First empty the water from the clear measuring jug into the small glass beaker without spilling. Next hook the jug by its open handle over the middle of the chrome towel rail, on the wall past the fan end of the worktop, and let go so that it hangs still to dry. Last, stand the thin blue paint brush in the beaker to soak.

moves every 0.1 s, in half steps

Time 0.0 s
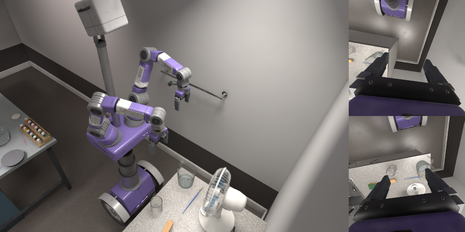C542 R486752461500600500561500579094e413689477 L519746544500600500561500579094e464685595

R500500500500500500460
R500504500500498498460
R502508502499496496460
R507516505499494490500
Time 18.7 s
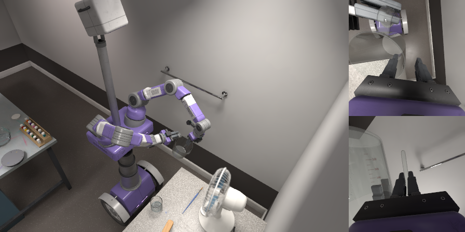C542 R515798530577530557450473582011e441724456 L535801514476594525583506556045e505714551

L500500500500500500460
L500500500500500500470
R500498500
hold
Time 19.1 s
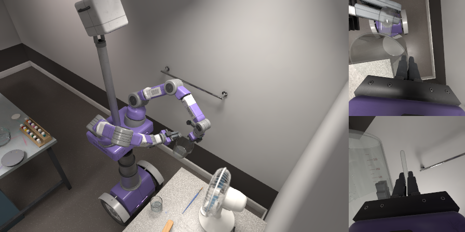C542 R515798530577530557450472582010e441724455 L535801514476594525583506556008e505714551

hold
L500500500
hold
hold
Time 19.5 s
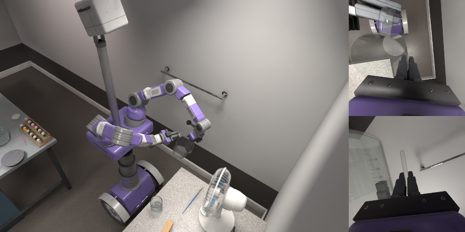C542 R515797530577530556450472582010e441724455 L535801514476594525583507556008e505714551

hold
hold
hold
hold
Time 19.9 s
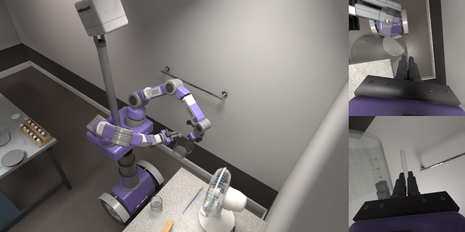C542 R515797530577530556450472582010e441724455 L535801514476594525583507556008e505714551

hold
hold
hold
hold
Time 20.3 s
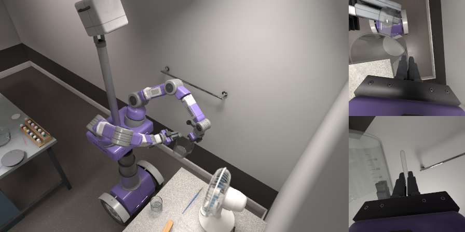C542 R515797530577530556450472582010e441724455 L535801514476594525583507556008e505714551

hold
hold
hold
hold
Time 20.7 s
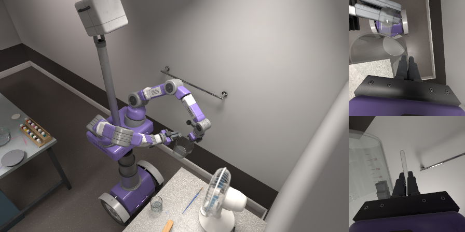C542 R515797530577530556450472582010e441724455 L535801514476594525583507556008e505714551

hold
hold
hold
hold
